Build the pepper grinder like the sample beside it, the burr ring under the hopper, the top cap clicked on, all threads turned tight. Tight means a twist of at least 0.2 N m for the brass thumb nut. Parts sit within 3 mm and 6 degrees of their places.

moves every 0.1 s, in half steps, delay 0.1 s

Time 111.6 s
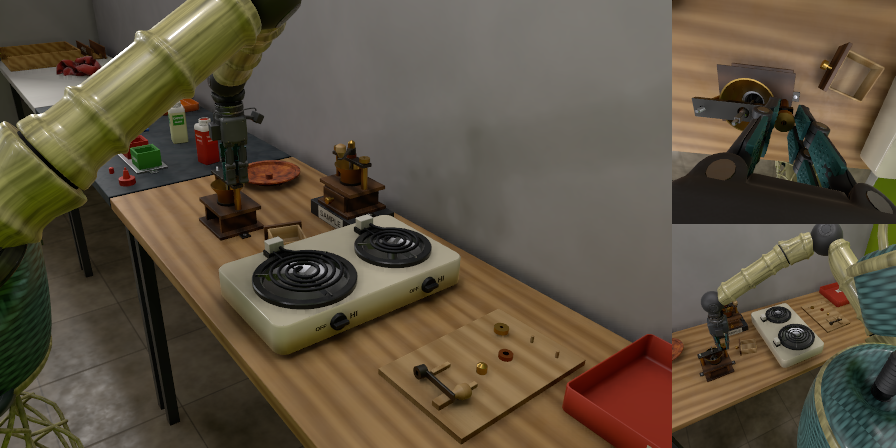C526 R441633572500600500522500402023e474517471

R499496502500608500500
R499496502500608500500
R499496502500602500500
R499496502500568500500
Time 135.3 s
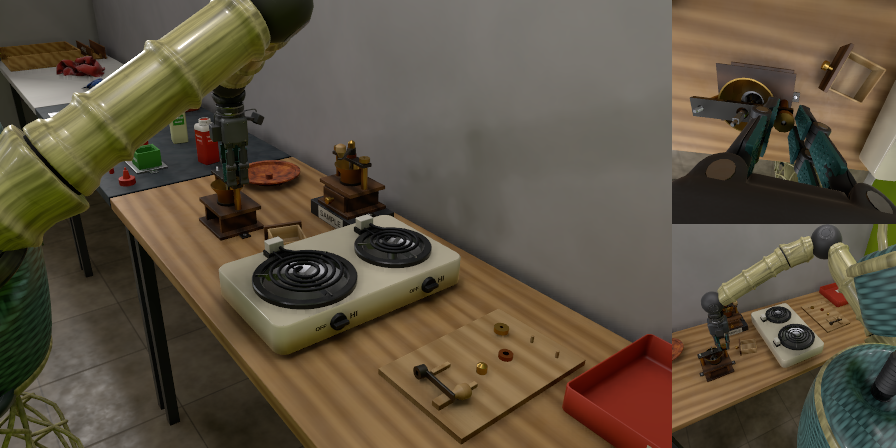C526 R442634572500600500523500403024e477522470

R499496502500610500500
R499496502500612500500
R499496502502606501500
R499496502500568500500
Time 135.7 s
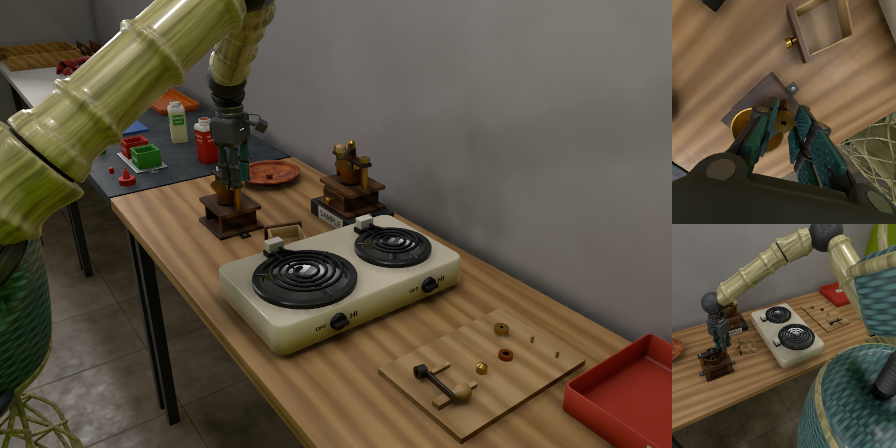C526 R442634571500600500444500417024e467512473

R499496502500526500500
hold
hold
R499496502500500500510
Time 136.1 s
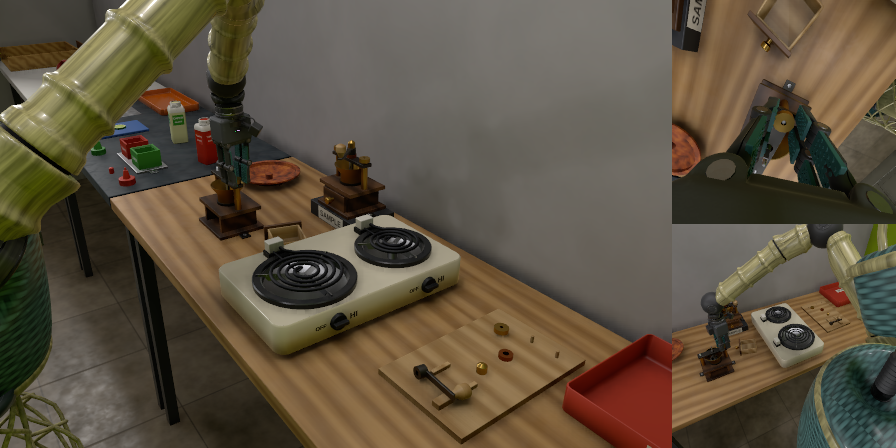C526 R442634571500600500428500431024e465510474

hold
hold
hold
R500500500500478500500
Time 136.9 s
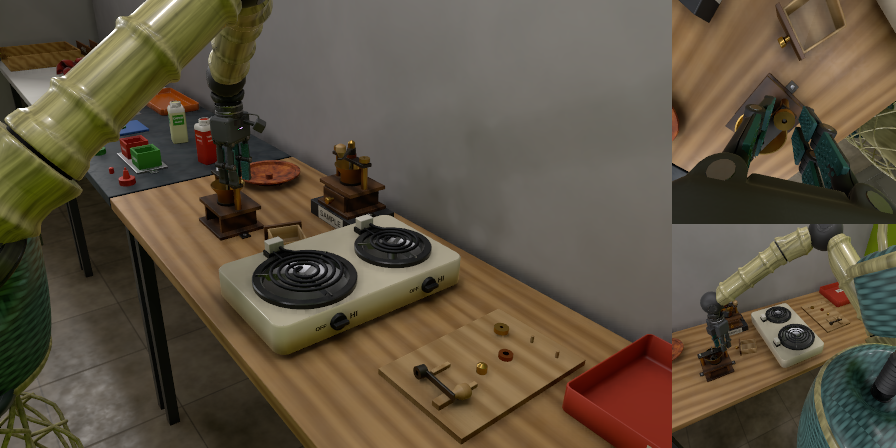C526 R441633572500600500469500405035e474518471

R500500500501394498500
R498500499498396499500
R501502498498396499500
R500502500500394500500
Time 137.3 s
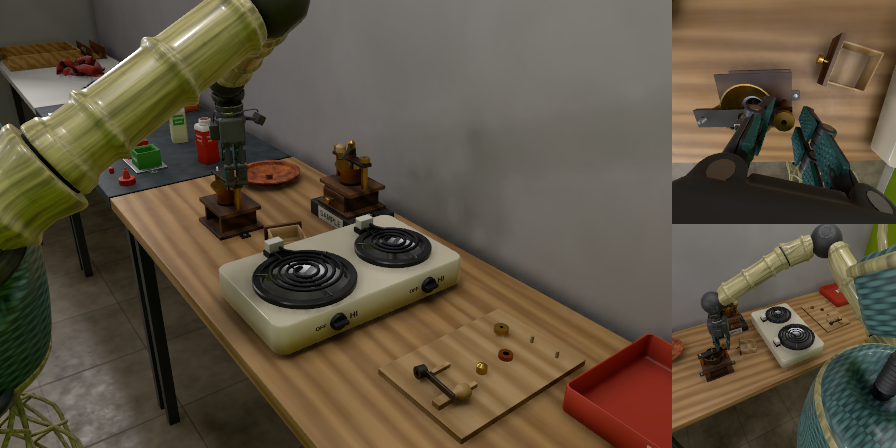C526 R441633572500600500554500416035e482528469

R500500500501394498500
R500500500501396498500
R498500499500396500500
R500500500500394500500
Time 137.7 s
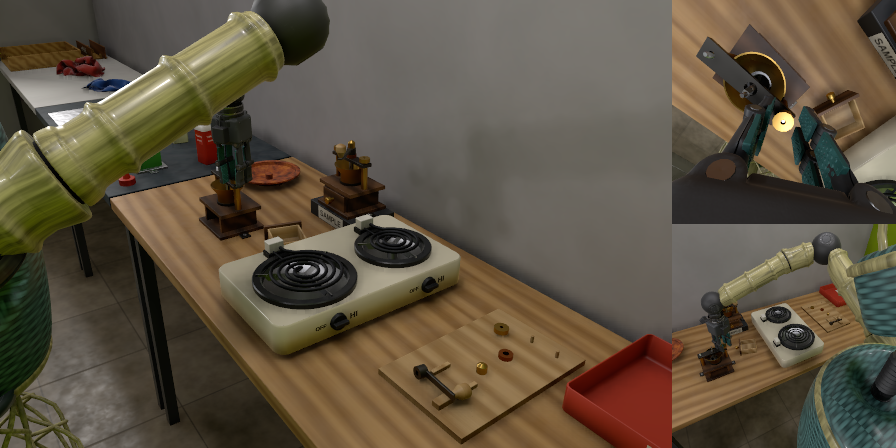C526 R442633572500600500595500470035e488537468

R500502500501394498500
R497500500500394497500
R497500500498394499500
R500500500498396499500
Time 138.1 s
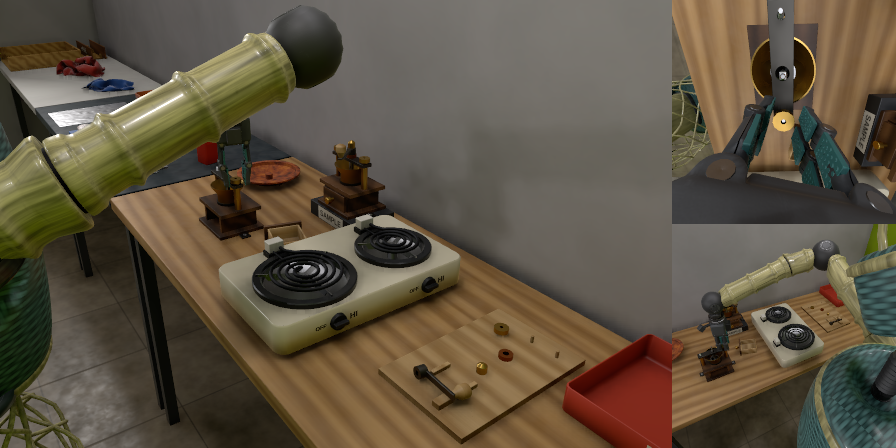C526 R441633572500600500583500556035e492544467

R503500500500396500500
R500500500500394500500
R497500500501394498500
R497502500501394498500
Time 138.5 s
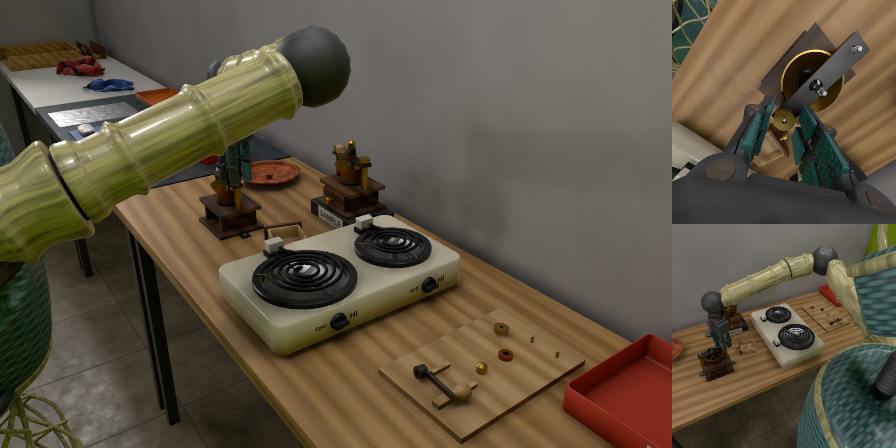C526 R442633572500600500529500596035e495551467

R498500499500394500500
R501500498498396499500
R500500500501396498500
R499500502501394498500
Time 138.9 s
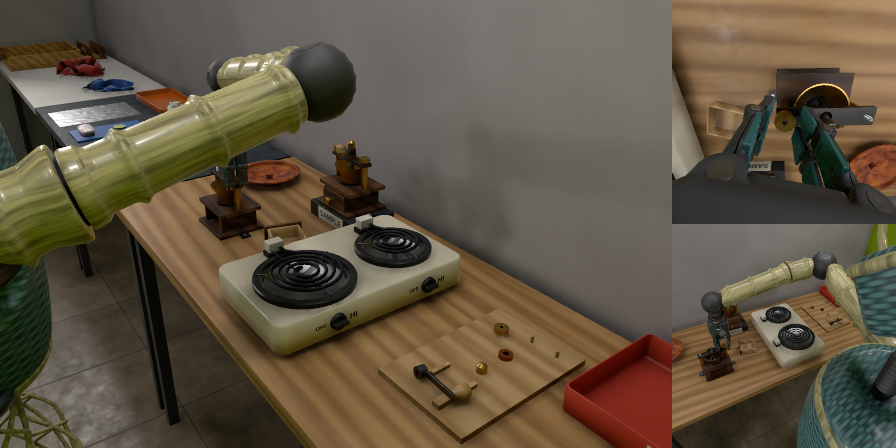C526 R441633572500600500444500583035e497556466

R500500500500394497500
R500500500498414499500
R500500500500456500500
hold
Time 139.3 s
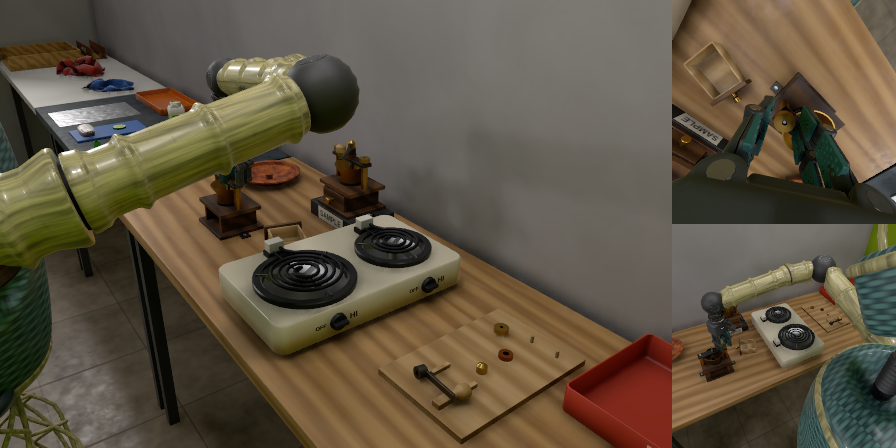C526 R441633572500600500408500539035e497559466

hold
hold
R500500500500500500465
hold
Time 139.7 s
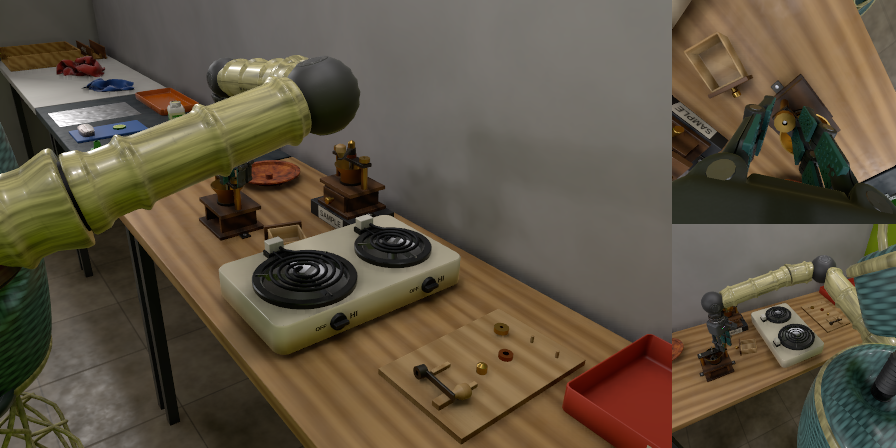C526 R442633572500600500407500538033e498559466

R498500499
hold
R501500498500520500500
R500500500500560500500
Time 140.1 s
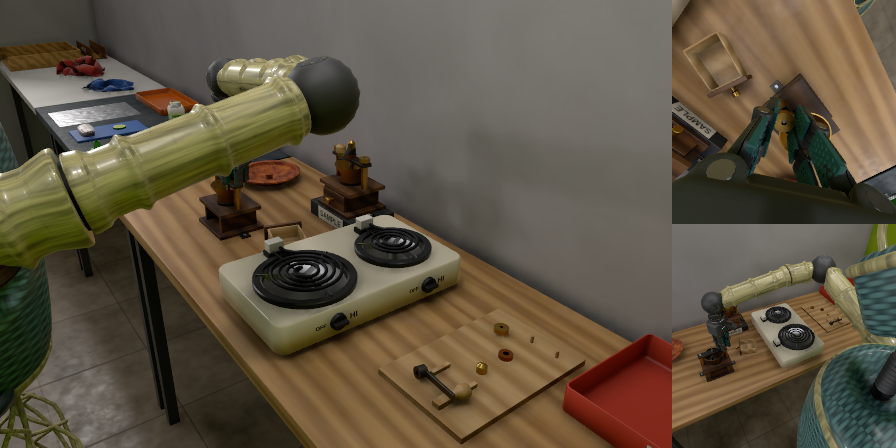C526 R441633572500600501408500539022e497559466

R500500500499590502500e496488502
R501500498499602502500
R501500498499604502500
R501500498499604502500
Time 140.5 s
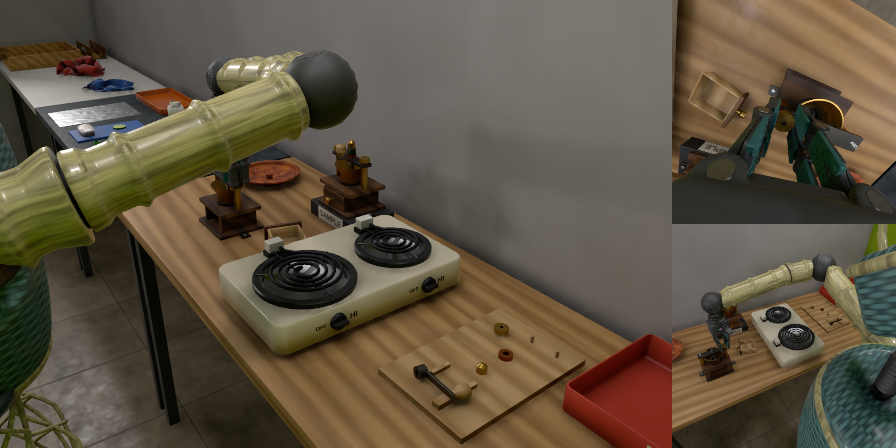C526 R441633572500600500451500587022e496555467

R501500498500602500500
R501500498500602500500
R501500498500602500500
R501500498499604502500
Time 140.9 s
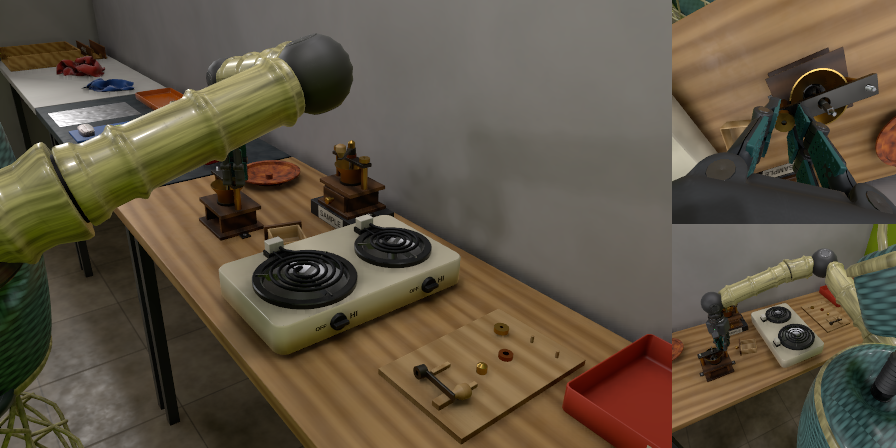C526 R441633572500600500534500594022e494549467

R501500498499604502500
R500500500500604500500
R500500500500606500500e487472503
R500498500499608502500
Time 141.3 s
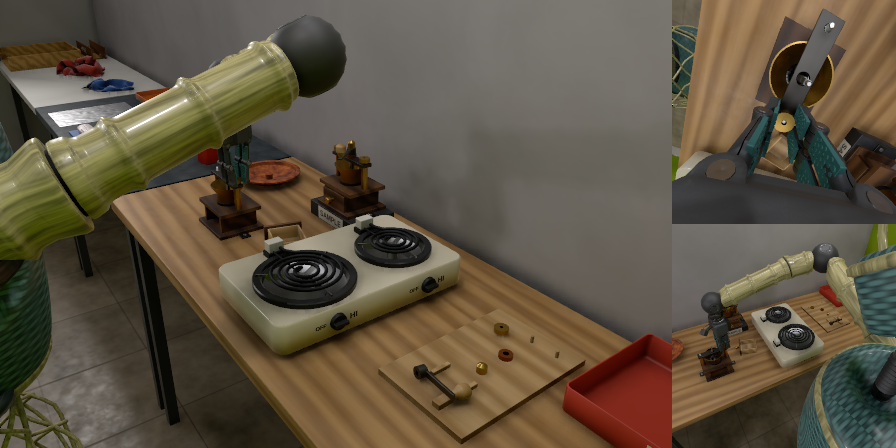C526 R441634572500600500586500551022e491543467

R500498500499608502500
R500498500499608502500
R500498500500606500500
R500498500500594500500
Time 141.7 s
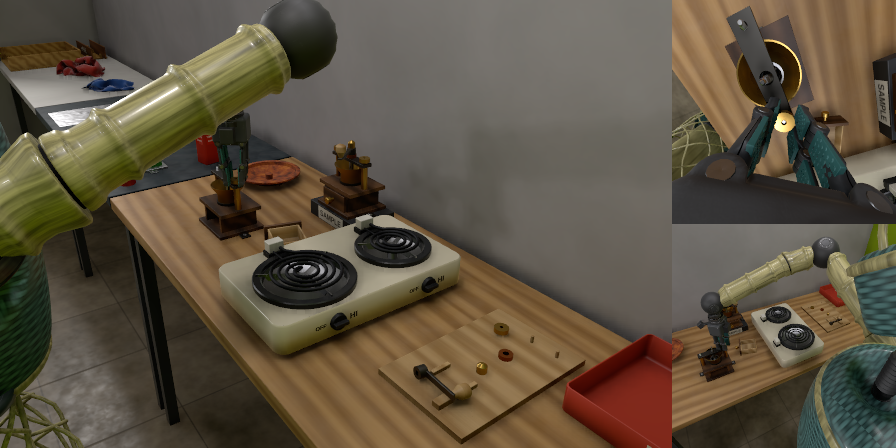C526 R441634572500600500596500474022e487535468

R500498500502576501500
R500498500502560501500
R500498500500548500500
R500498500500538500500
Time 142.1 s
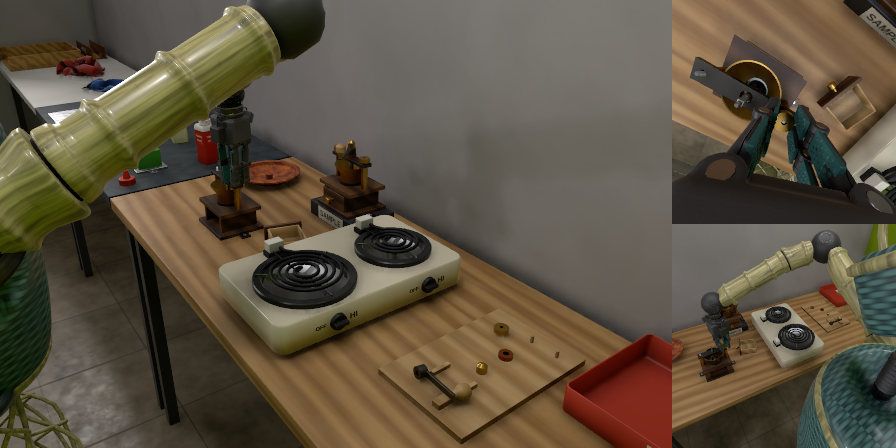C526 R441634572500600500569500428022e484530469

R500498500500530500500
R500498500500526500500
R500498500500526500500
R500498500502526501500
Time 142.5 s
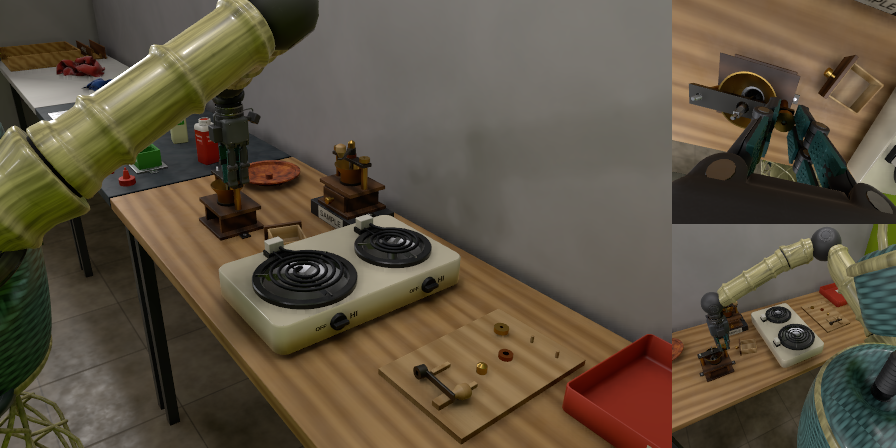C526 R441634572500600500551500414022e482527469

R500498500502526501500
R500498500500526500500
R500498500500526500500
R500498500500526500500
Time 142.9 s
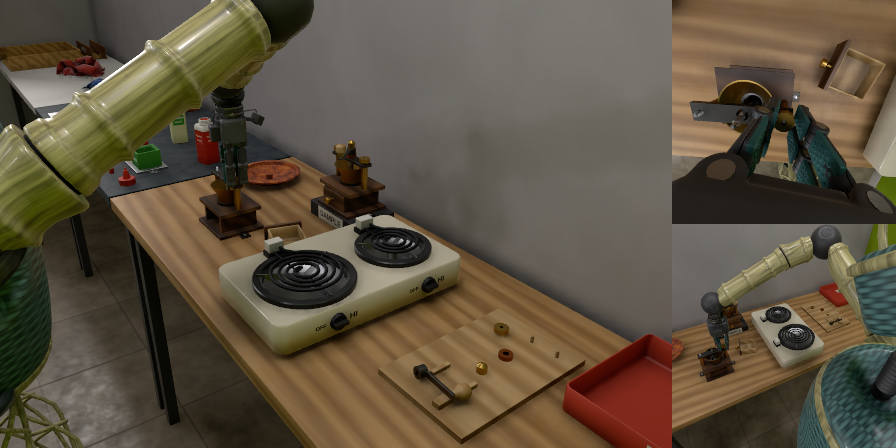C526 R441634572500600500533500406022e480525470

R500498500500526500500
R500498500500526500500
R500498500502528501500
R500498500502528501500
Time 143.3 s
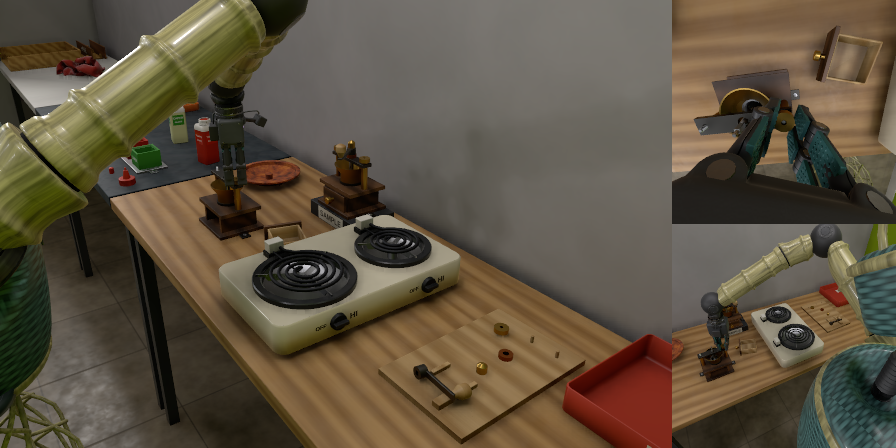C526 R441634572500600500514500401022e478522470

R500498500500526500500
R500496500500526500500
R499496502500526500500
R499496502500522500500
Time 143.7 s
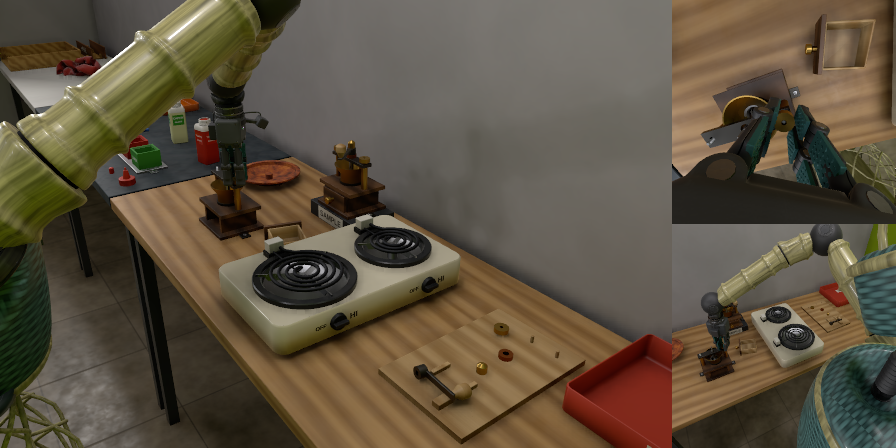C526 R441634572500600500492500400022e476520471

R500498500500516500500
R500500500500496500500
hold
hold
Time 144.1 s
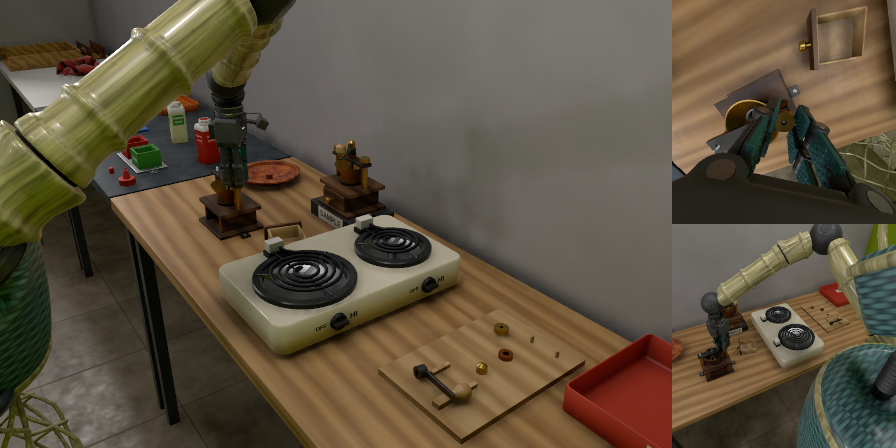C526 R441634572500600500490500401022e476520471

hold
hold
R500500500500498500517
hold
hold
